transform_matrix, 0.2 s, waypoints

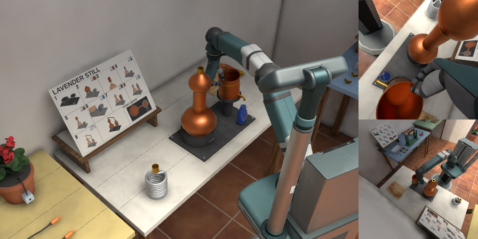R 636 4 228, 12 -59 -80, -19 78 -60, 4, tips 15 36 124, 21 54 125, 4 55 125. Base. Camera -605 764 1264, 69 -31 -66, -41 -91 0
matrix: -0.975 -0.192 0.116 0.636 -0.223 0.778 -0.588 0.004 0.023 -0.599 -0.801 0.228; gripper: 0.004; thumb: 0.015 0.036 0.124; index: 0.021 0.054 0.125; middle: 0.004 0.055 0.125
base: 0.000 0.000 0.000

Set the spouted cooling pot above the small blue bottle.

matrix: -0.977 -0.181 0.116 0.636 -0.215 0.777 -0.592 0.005 0.017 -0.603 -0.798 0.228; gripper: 0.011; thumb: 0.015 0.032 0.124; index: 0.021 0.059 0.125; middle: 0.004 0.060 0.125
